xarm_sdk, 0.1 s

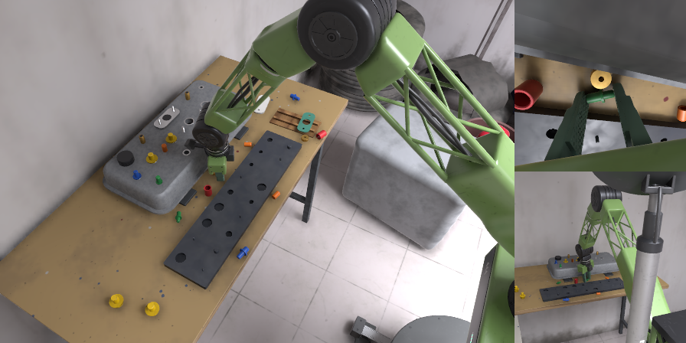R 922 -29 7, 8 -14 -99, 49 -86 16, 34. Camera 459 569 933, 31 -55 -77, -87 -49 0
arm.set_servo_cartesian([922.1, -28.9, 7.0, 171.0, 0.0, 29.4])
arm.set_gripper_position(282)

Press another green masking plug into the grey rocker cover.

arm.set_servo_cartesian([922.1, -28.9, 13.0, 171.0, 0.0, 29.4])
arm.set_gripper_position(200)
